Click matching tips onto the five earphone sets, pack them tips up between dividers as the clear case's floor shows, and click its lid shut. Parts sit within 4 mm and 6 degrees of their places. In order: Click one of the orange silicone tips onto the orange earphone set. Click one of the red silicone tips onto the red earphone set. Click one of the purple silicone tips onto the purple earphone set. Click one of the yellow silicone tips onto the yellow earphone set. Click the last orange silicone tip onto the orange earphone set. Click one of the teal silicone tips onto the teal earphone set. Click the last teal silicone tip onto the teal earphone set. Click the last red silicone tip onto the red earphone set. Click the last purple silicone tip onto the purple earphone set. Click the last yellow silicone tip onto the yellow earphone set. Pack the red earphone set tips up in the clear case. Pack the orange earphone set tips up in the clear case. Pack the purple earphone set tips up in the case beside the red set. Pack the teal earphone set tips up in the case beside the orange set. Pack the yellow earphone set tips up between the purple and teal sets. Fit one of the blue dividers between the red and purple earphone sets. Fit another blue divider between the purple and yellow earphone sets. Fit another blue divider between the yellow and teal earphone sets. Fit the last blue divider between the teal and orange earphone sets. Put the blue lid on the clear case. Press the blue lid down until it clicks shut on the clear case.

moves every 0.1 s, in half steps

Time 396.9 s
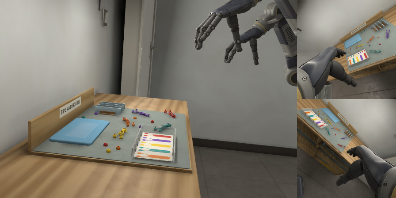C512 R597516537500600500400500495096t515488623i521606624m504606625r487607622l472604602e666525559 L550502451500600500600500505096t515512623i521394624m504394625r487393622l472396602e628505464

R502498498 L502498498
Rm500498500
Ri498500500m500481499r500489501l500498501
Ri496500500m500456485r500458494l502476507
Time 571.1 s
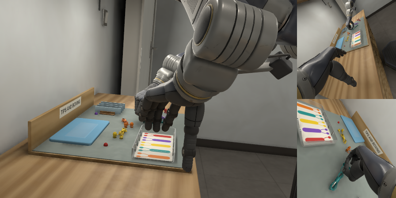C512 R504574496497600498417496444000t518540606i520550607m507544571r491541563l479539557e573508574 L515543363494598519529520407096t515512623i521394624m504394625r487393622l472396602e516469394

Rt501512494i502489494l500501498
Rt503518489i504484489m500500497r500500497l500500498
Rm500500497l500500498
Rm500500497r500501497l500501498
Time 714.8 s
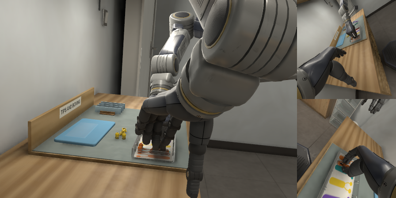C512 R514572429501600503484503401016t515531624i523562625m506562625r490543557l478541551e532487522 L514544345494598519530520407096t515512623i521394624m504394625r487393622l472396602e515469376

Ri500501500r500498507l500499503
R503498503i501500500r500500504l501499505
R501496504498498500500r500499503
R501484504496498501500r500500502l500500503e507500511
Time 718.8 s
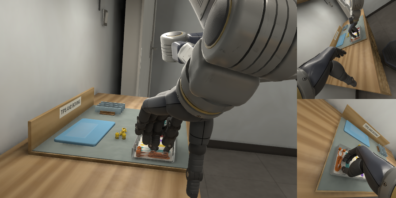C512 R514572429500600500406500535016t515531624i524562625m506562625r490540566l479539559e524506494 L514544345494598519530520407096t515512623i521394624m504394625r487393622l472396602e515469376

R501470506
R501466506
R503472503
R502484502
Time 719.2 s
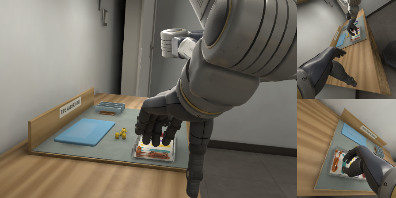C512 R514566430500600500406500535016t515531624i524562625m506562625r490540566l479539559e524503495 L514544345494598519530520407096t515512623i521394624m504394625r487393622l472396602e515469376

hold
hold
hold
Re502514502
Re508544508
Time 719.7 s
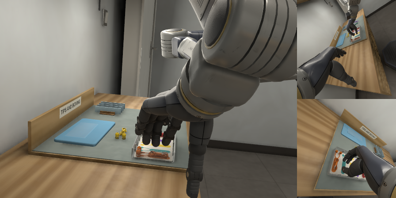C512 R514565430500600500406500534016t515531624i524562625m506562625r490540566l479539559e524504496 L514544345494598519530520407096t515512623i521394624m504394625r487393622l472396602e515469376

Re514564509
Re520572506
Re523572503
Re527570500
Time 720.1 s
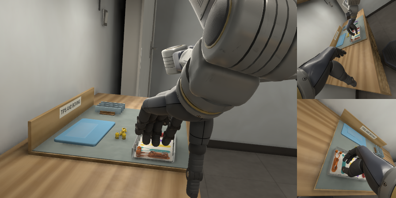C512 R514565430501600500406501534016t515531624i524562625m506562625r490540566l479539559e528518497 L514544345494598519530520407096t515512623i521394624m504394625r487393622l472396602e515469376

Re528566498
R502498510500498502500t500495500i500505500m500505500e524548505
R504496526500490502500e513514532
R503494551500480500500e512492571
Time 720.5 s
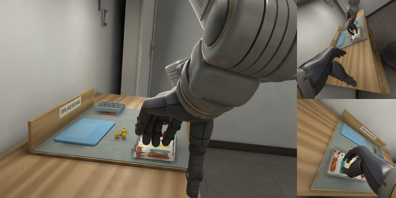C512 R514565432500600500405500531023t514528624i524566625m506566625r490540566l479539559e533528500 L514544345494598519530520407096t515512623i521394624m504394625r487393622l472396602e515469376

R504496583500468500500e530484618
R507498605498458500500e559480653
R509498613498454500500e586468665
R509498615500454500500e613458659
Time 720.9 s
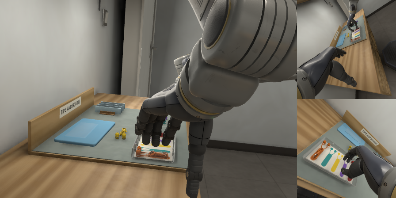C512 R515565453500600500400500502026t514527624i524567625m506567625r490540566l479539559e545523530 L514544345494598519530520407096t515512623i521394624m504394625r487393622l472396602e515469376

R507498613500454502500e638448643
R507500613500454502500e656442619
R508500617500452500500e662432591
R507500615500452500500
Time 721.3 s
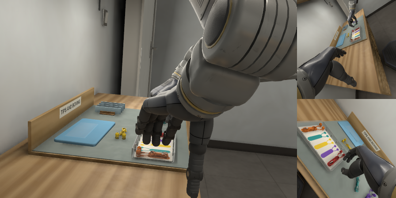C512 R517565478501600500406501467026t514526624i524567625m506567625r490540566l479539559e577510557 L514544345494598519530520407096t515512623i521394624m504394625r487393622l472396602e515469376

R504498602500458500500
R503498587500466500500
R501498580500468502500
R502500582500468502500e556494502
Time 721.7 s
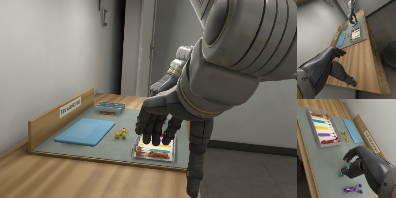C512 R518565498500600501419501442026t514526624i524567625m506567625r490540566l479539559e595493562 L514543345494598519530520407096t515512623i521394624m504394625r487393622l472396602e515469376

R504500581500466500500e553542498
R507502576498466500500
R507510570498470500500
R506514556500476500500
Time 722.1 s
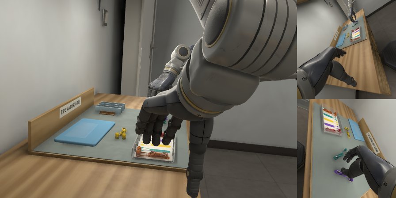C512 R518566516500600499434499425026t514526624i524567625m506567625r490540566l479539559e605502561 L514543345494598519530520407096t515512623i521394624m504394625r487393622l472396602e515469376

R504516538502484500500
R503512522502490500500
hold
hold
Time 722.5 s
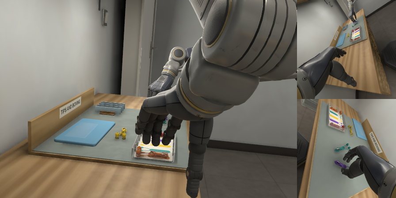C512 R519569521500600500441500419026t514526624i524567625m506567625r490540566l479539559e605505561 L514543345494598519530520407096t515512623i521394624m504394625r487393622l472396602e515469376

hold
hold
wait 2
R500498498
hold
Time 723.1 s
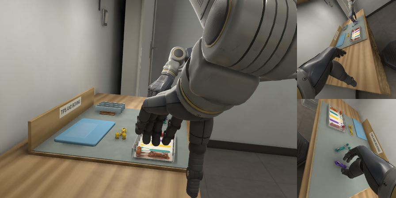C512 R518569521500600500441500419026t514526624i524567625m506567625r490540566l479539559e605505561 L514543345494598519530520407096t515512623i521394624m504394625r487393622l472396602e515469376

hold
hold
hold
R502500500
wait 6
R505506497t501505500i500495500m500495500
R509514494
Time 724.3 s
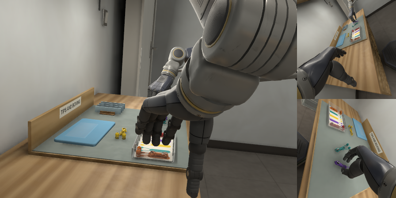C512 R519569521500600500441500419024t515527624i524566626m506566625r490540566l479539559e605506561 L514543345494598519530520407096t515512623i521394624m504394625r487393622l472396602e515469376

R507518496i500494500m500495500e504504499
R504516499t500504500i500494500m500495500
R502510500t500503500i500494500m500495500
R502504500t500504500i500494500m500495500
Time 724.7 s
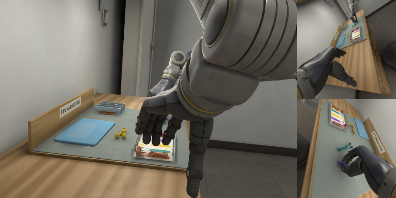C512 R519573520500600500441500419012t515532624i524559626m506560625r490540566l479539559e606507560 L514543345494598519530520407096t515512623i521394624m504394625r487393622l472396602e515469376

R502500500t500499500i500497500m500499500
R502500500t500506499i499497499m500498499r500500499
Rt501512496i498496497m500496497r500500497l500500498
Rt501516495i498494497m500495497
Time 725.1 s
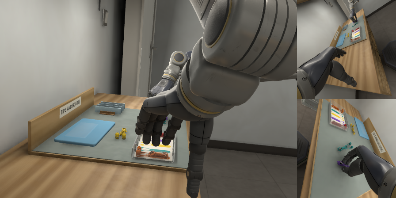C512 R519573520500600500441500419010t515533624i524557626m506558625r490540565l479539559e606507560 L514543345494598519530520407096t515512623i521394624m504394625r487393622l472396602e515469376

Rr500500497l501500497
Ri499492498m500493498r500500497
R502494500r500500497l501501497
R502488500r500500497
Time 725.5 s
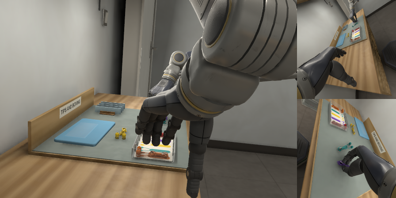C512 R519573520500600500441500419008t515534624i524557626m507558625r490540561l479539556e606507560 L514543345494598519530520407096t515512623i521394624m504394625r487393622l472396602e515469376

R502482500m499493497r500500497l500500498
R502478498l500500498
R502484498t502514496r500501498l500500498
hold
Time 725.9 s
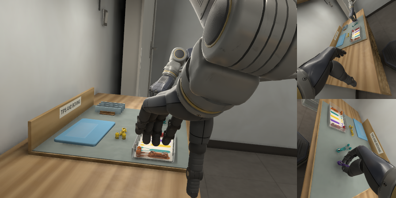C512 R519569520500600500441500419008t515534624i524557626m506558625r491540558l479540553e606505561 L514543345494598519530520407096t515512623i521394624m504394625r487393622l472396602e515469376

hold
Rr499501499l500501499
R502498498
R500488482500498502500
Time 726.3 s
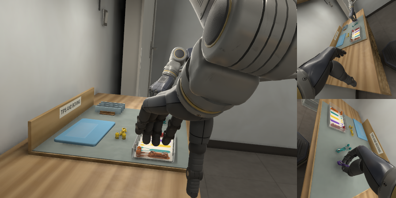C512 R519569520500600500441500419008t515534624i524557626m506558625r490541557l479541552e606505561 L514543345494598519530520407096t515512623i521394624m504394625r487393622l472396602e515469376

R500478461500492502500r500501499l500501499e480484504
R499470431500484500500e462480506
R497468404500478500500e442480505
R496478388500474500500e422484501
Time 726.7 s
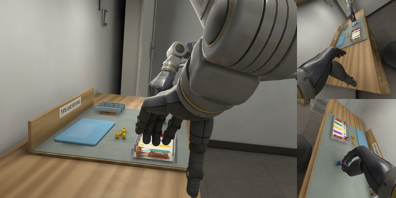C512 R518563503500600500452500412008t515534624i524557626m506558625r490542556l478541551e598501562 L514543345494598519530520407096t515512623i521394624m504394625r487393622l472396602e515469376

R496490380500472500500e408498494
R496496380500470500500e398500486
R496498380500470500500e392502477
R497500384500470500500e392508467
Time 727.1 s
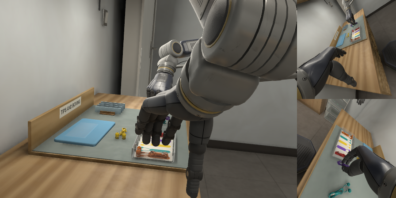C512 R517562476500600501473501404008t515534624i524557626m506558625r490542556l478541551e577500559 L514544345494598519530520407096t515512623i521394624m504394625r487393622l472396602e515469376

R498502390498472500500e396510456
R497506404498478500500e412508456
R500508424498484500500e431510458
R501506449498490500500e454510467
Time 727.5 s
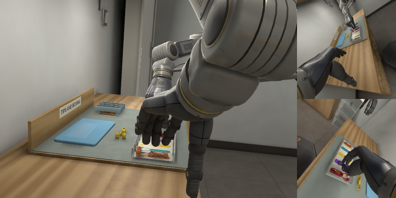C512 R516564457501600500489500401008t515534624i524557626m506558625r490542556l478541551e557502549 L514544345494598519530520407096t515512623i521394624m504394625r487393622l472396602e515469376

R501504467498494500500e473506481
R501500485
hold
hold
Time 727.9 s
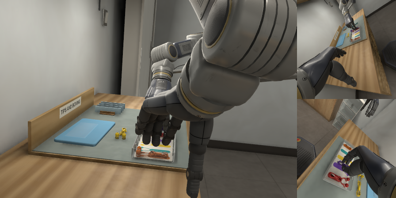C512 R516564454501600500491500400008t515534624i524557626m506558625r490542556l478541551e553502547 L514543345494598519530520407096t515512623i521394624m504394625r487393622l472396602e515469376

hold
R502500500
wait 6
R502498502
hold
hold
hold
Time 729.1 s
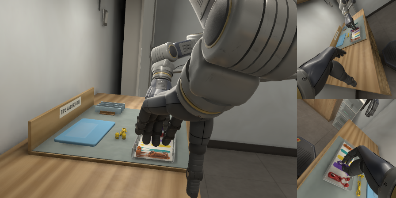C512 R516564454501600500490500400008t515534624i524557626m506558625r490542556l478541551e554502547 L514543345494598519530520407096t515512623i521394624m504394625r487393622l472396602e515469376

R502512502
R502524502
R502528502
R502528500
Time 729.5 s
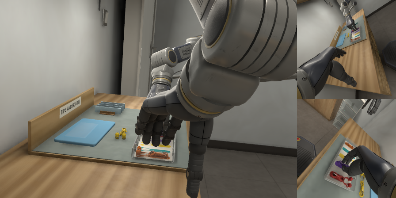C512 R516569454501600500490500400008t515534624i524557626m506558625r490542556l478541551e554505547 L514543345494598519530520407096t515512623i521394624m504394625r487393622l472396602e515469376

R502522500
R504516499i499494497r500501499
hold
hold
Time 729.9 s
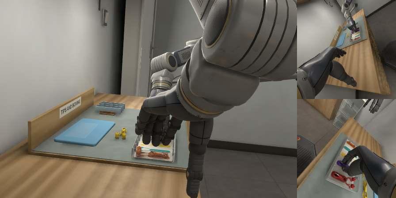C512 R516572454501600500491500400008t515534624i524557625m506558625r490543556l478542551e554507546 L514543345494598519530520407096t515512623i521394624m504394625r487393622l472396602e515469376

hold
Rt501507498i499497499m500496498
Rt500499500i500499500m500499500
Rt500498500i500501500m500502500
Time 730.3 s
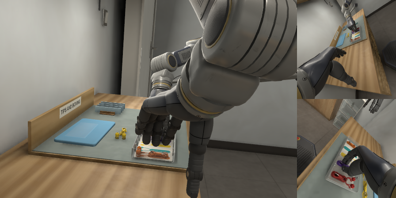C512 R516572454501600500491500400010t515532625i524558625m507558625r490543556l478542551e554507546 L514543345494598519530520407096t515512623i521394624m504394625r487393622l472396602e515469376

Rt500498500i500503500m500503500
Rt500498500m500504500
Ri500503500
Rt500499500i500502500r500499502l500499501
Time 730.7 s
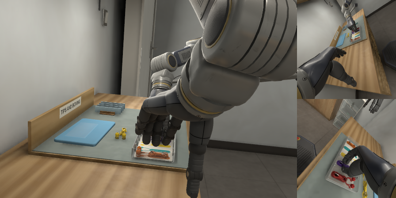C512 R517572454501600500491500400016t515530625i524561625m507562626r490543556l478541551e554507546 L514543345494598519530520407096t515512623i521394624m504394625r487393622l472396602e515469376

Ri500502500r500498506l500498505
R500500502r500499504l500499504
Rr500498504l501498504
R503498503r500499505l501499504
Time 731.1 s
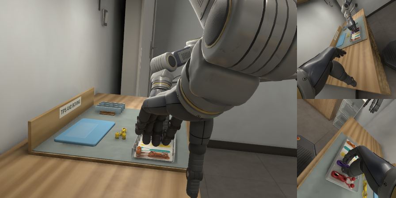C512 R516572455501600500490500400017t515530624i524562625m507563626r490540561l478539556e554507546 L514543345494598519530520407096t515512623i521394624m504394625r487393622l472396602e515469376

R503498503l501499504
R503494503
R502488502r500500502
R502478502
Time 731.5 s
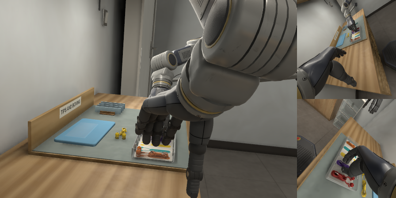C512 R517570455501600500491500400017t515530624i524562625m507563626r490540565l479539559e555507547 L514543345494598519530520407096t515512623i521394624m504394625r487393622l472396602e515469376

R500466500e494474501
R502470500e494476499
R502484500e495490497
Re497500497
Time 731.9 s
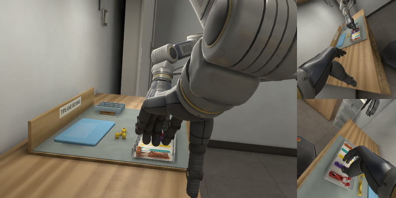C512 R516565455501600500490500400017t515530624i524562625m507563626r490540566l479539559e554503547 L514543345494598519530520407096t515512623i521394624m504394625r487393622l472396602e515469376

hold
hold
R502494518500496500500t500496500i500505500m500505500
R502488538500492500500
R500488566500486502500
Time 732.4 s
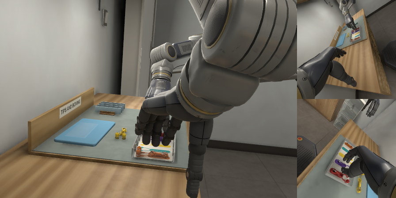C512 R516564459501600500493500400023t515528624i524566625m507566626r490540566l479539559e557503549 L514544345494598519530520407096t515512623i521394624m504394625r487393622l472396602e515469376

R500490590500480502500
R501494606500474500500e551508526
R500498611500470500500e541502519
R499506607502470500500e527498512
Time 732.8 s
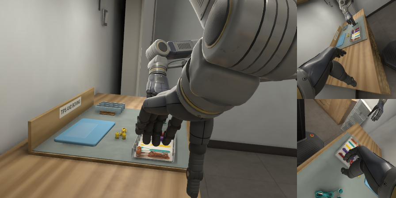C512 R516563481500600499512500401026t515527624i524567625m507568626r490540566l479539559e568505555 L514543345494598519530520407096t515512623i521394624m504394625r487393622l472396602e515469376

R499514598502474500500e520502508
R500520582502480500500e515506505
R500522564500486500500e506508501
R501518543502490500500
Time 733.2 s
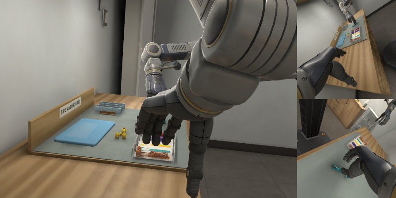C512 R515567499500600499528499404026t515526624i524567625m507568626r490540566l479539559e573506556 L514543345494598519530520407096t515512623i521394624m504394625r487393622l472396602e515469376

R502512526502494500500
R501504512
hold
R502498500
